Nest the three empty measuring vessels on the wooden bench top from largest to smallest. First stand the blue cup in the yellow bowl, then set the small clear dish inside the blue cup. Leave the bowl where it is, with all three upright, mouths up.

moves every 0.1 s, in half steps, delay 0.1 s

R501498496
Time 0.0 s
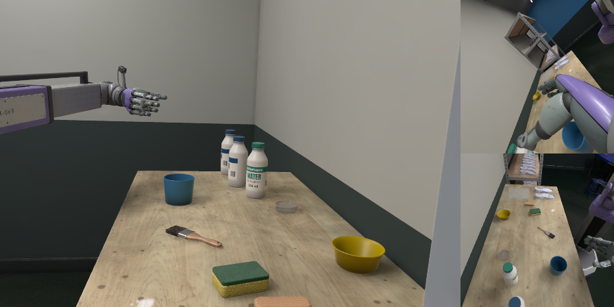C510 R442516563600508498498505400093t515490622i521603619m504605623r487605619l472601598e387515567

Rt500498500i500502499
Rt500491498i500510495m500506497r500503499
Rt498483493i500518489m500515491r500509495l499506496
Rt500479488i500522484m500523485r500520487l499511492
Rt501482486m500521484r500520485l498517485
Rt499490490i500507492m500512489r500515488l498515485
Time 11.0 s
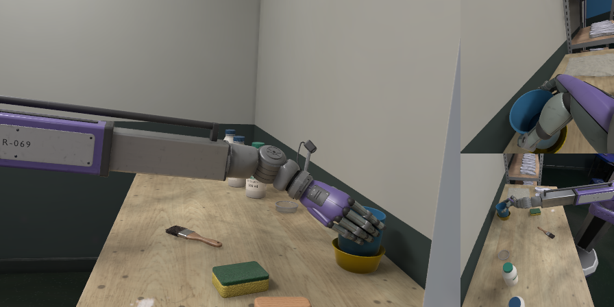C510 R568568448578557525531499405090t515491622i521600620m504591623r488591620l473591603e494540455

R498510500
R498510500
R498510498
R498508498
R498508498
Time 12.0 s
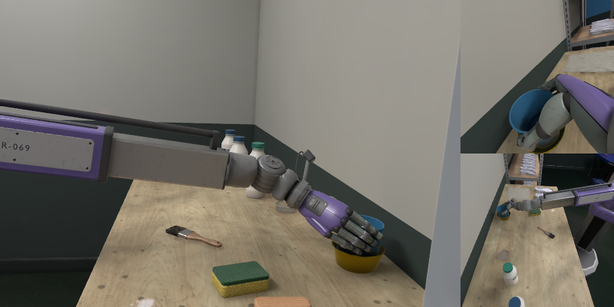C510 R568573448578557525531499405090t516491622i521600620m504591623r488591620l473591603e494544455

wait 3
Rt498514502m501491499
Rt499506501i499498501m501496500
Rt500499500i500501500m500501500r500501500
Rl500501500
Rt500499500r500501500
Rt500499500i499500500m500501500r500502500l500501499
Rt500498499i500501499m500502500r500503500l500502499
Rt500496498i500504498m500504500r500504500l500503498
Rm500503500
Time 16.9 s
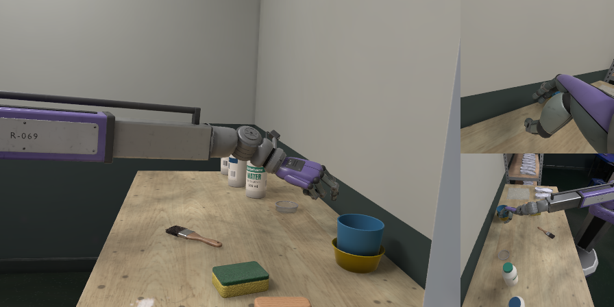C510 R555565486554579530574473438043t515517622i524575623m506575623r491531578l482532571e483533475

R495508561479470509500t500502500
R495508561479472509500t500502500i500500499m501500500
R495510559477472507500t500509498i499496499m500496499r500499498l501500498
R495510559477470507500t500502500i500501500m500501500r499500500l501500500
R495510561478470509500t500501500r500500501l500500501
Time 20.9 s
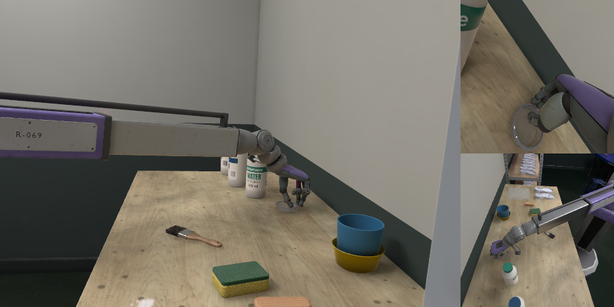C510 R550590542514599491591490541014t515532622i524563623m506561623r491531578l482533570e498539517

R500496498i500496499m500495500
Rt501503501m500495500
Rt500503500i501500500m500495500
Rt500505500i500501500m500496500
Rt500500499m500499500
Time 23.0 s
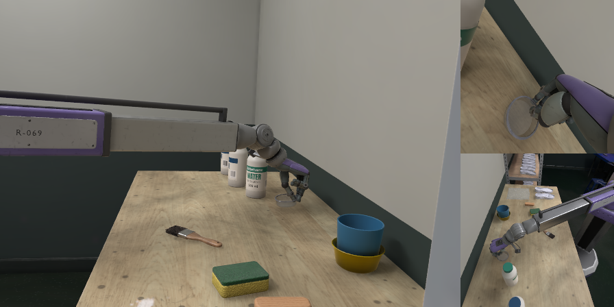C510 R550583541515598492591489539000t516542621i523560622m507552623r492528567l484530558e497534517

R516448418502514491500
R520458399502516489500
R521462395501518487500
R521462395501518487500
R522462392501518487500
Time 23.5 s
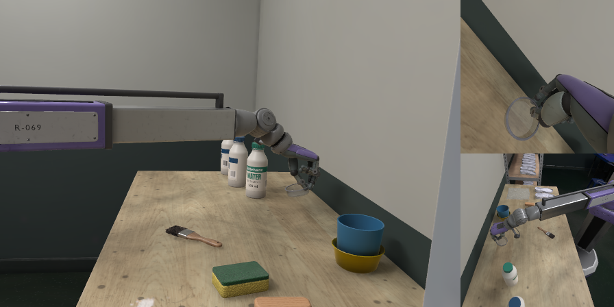C510 R554570521523597490594481527000t515543621i524560622m503551622r492528565l484530557e496525502

R522462392501518487500
R521464395502518489500
R521464395500518490500
R521466393499518488500
R521470393501518487500
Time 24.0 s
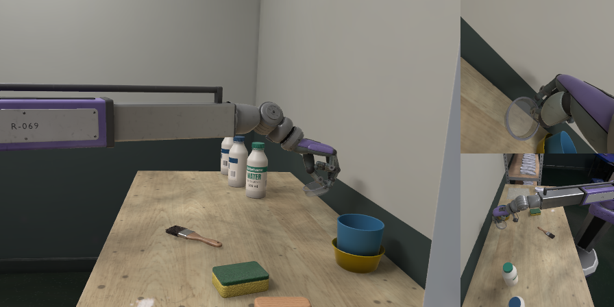C510 R561560493530594488595471511000t515543621i524560622m503551622r492528565l484530557e496521482

R522474390501518487500t499513494i499496499m502490495r500501498
R524482390500518490500
R522490392500516490500
R521498395500514490500t497513494m498491495r499500498
R519502403500514490500
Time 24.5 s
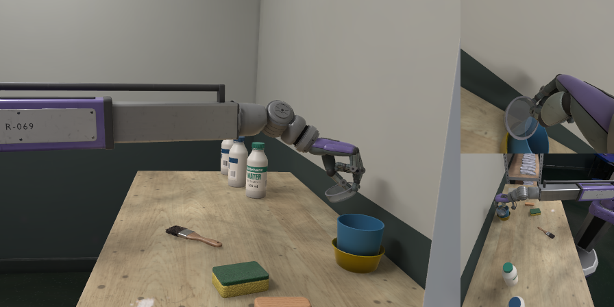C510 R567555465537591484592462496000t516542621i523560622m508552623r492529565l484530557e499520463

R514504427501510494500
R509502451501508496500
R504500472m500490495l500501500
R501500485500502498500
hold
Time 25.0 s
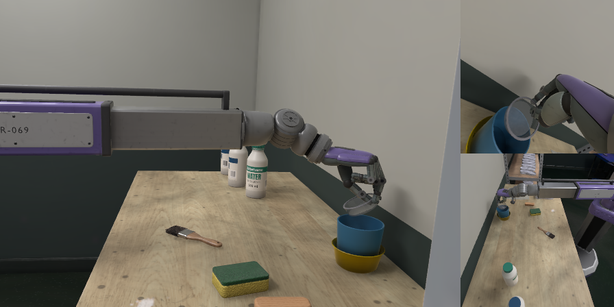C510 R571556448541589481589457489000t515543621i523560622m505552623r492528565l483531556e501522451

R498498498
hold
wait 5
R498512500
R498528500
R498548500
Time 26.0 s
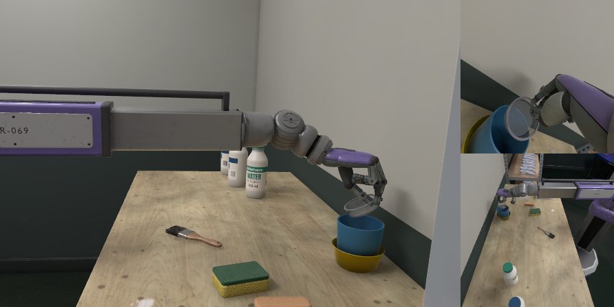C510 R571557447541589481589456489000t515543621i523560622m506552623r492528564l483531556e501523451

R500562500
R500566500
R498560500
R498546498
R498532500
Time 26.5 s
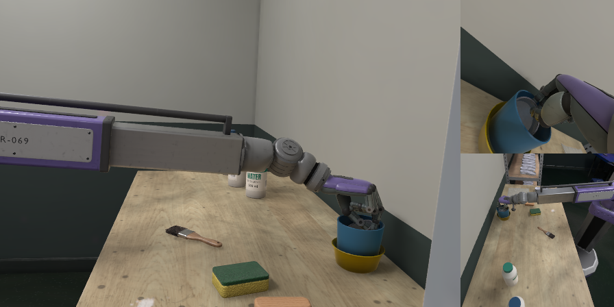C510 R572572447541589481589456489000t515543621i523560622m506552623r492528564l483531556e501537451

R498520500
R498512500
Rt497513494i500497499m499489494
hold
hold
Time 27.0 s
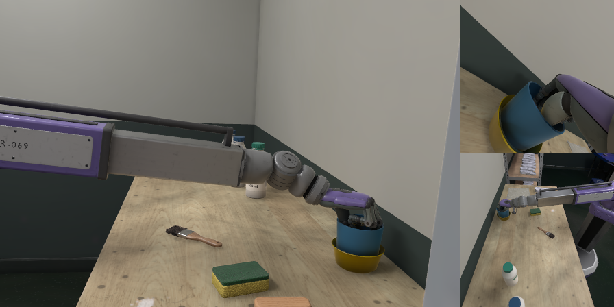C510 R572578447541589481589456489000t515543621i523560622m505552623r492528564l483531556e501542451

R498500498t499506498i500498500m502493497
Rt501500500i499500500m502500500r500500501
Rt501499500i500501500m502501500r500500501
R498496500m501501500r500500499
Rt500499500i500501500m500501500r500500499
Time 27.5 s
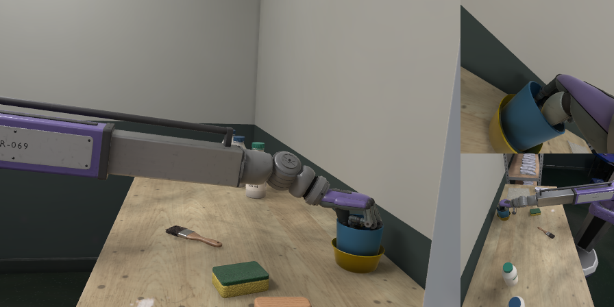C510 R572578447541589481589456489001t515541622i523561622m504553623r492528565l483531556e501542451

R498494502t500498500i500502500m500502500r499500500l500500501
R499492504t500496499i500503500m500504499r500500501
R499488504
R499486504t499496500m500505500
R499484504t499496501r500500499
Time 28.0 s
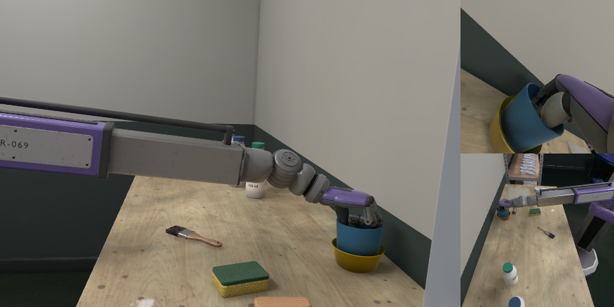C510 R572577448541589481589456489004t515540620i523563622m504553621r492528566l483531557e501541452

R497482505t499496501i500502501m499506502
R497480503
R495474503t500499500m500501501
R492466502r500500502l500500502
R492450502t501499501i500501500m501502500r500501506l500500507
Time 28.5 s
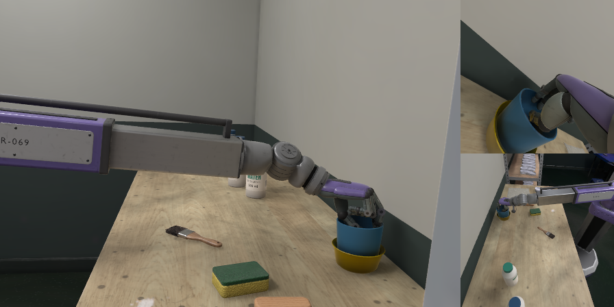C510 R571572449541589481589456489012t514535621i523565623m504560623r492528565l483531557e501537453

R492434500500502500500t501496501i501504500m502504500l500499508
R484418500t501493501i501507500m502508500l500500506
R467412497t500490500i500510500m501509500r500501503
R437430494t500489500i500511500m500511500r500501503l500501502
R413454489t500491500i500508500m500508500r500501503l500501502
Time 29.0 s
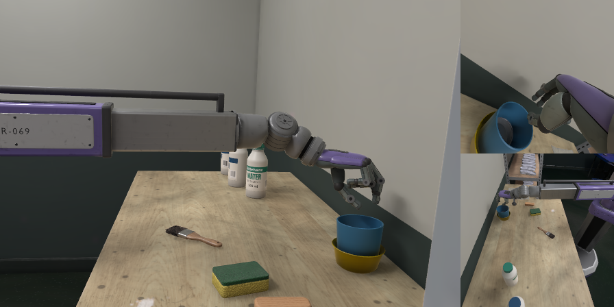C510 R567555449541589481589456488026t515529622i524572623m506567623r492530572l482531564e497522453

R403470487i500504500r499501503l500501502
R407480488i499500500r499501503l500501505
R426486490i500498500
R449492493i500497500
R470496495
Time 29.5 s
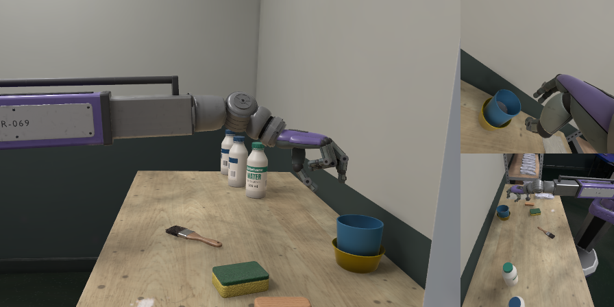C510 R546547446541589481589456488042t515520622i523579623m506575623r491531578l482532569e475515450

R483496498i500497500
hold
R496498499
hold
hold
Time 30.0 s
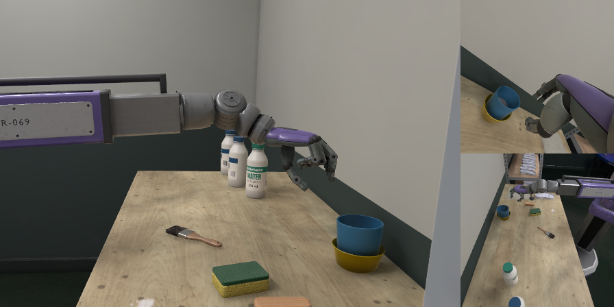C510 R541546445541589480589456488040t515520622i524575623m506575623r491531578l482532570e471515449

hold
hold
hold
hold
hold
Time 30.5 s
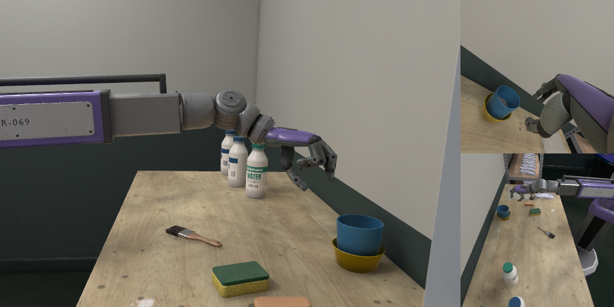C510 R541546445541589480589456488040t515520622i524575623m506575623r491531578l482532570e471515449

hold
hold
hold
hold
hold
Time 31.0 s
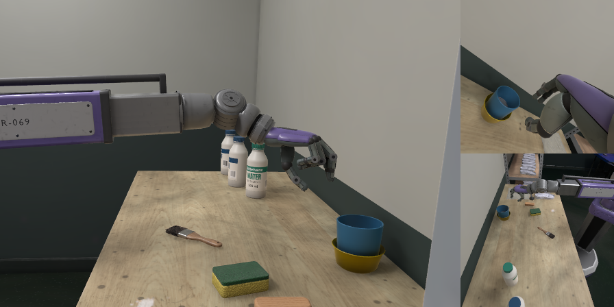C510 R541546445541589480589456488040t515520622i524575623m506575623r491531578l482532570e471515449

done
